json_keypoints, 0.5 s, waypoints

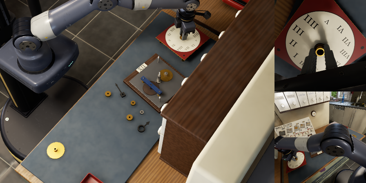R 525 453 66, 0 0 -100, 78 -63 0, 19. Base. Camera 991 -561 1478, -28 41 -87, 81 59 1
{"arm": {"points": [524.8, 452.2, 186.1, 509.8, 465.0, 66.1, 540.4, 440.5, 66.0]}, "base": [0.0, 0.0, 0.000]}

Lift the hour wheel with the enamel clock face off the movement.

{"arm": {"points": [524.3, 451.6, 181.5, 503.1, 469.4, 61.5, 545.9, 435.3, 61.4]}, "base": [0.1, 0.1, 0.001]}
